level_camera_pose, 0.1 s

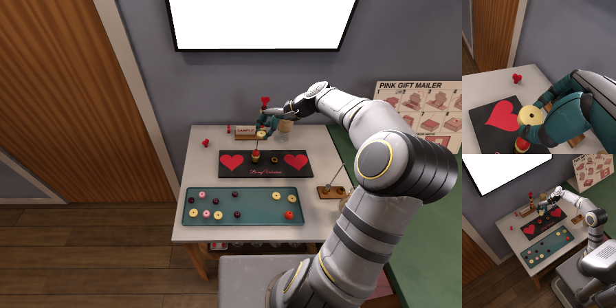R 105 488 509, -35 91 -24, -55 1 83, 15, tips 14 20 105, 13 58 106, 6 37 55. Base. Head -1 50. Camera 696, 0 76 65, 100 0 0
R526622377465591476445501583015t500500500i500500500m500500500 B500500500 E500500

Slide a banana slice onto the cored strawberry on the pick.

R525620383463591481454500589000t501507499i501493499
